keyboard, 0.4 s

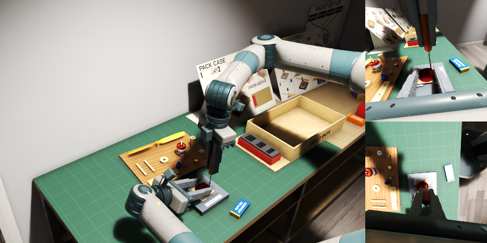R 124 704 804, 1 100 0, 48 -1 -88, 17. L 99 787 802, 70 37 61, 66 0 -75, 45. Base. Camera 835, 3 56 83, 100 -5 0

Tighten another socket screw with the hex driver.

R> f5 x17
